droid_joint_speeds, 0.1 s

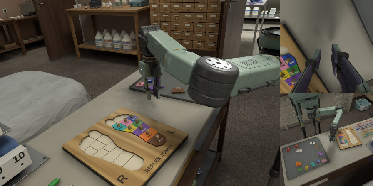R joints -70 99 80 117 78 95 -10, 646 81 78, 0 1 -100, -62 -79 -1, 24. Torso joints 570. Base. Camera 313 778 503, 43 -77 -47, -89 -46 -7

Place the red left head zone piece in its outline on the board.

[0.40, 0.03, -0.07, 0.35, -0.11, -0.05, -1.26, 0.80, -0.002, 0.000, 0.000, 0.00]
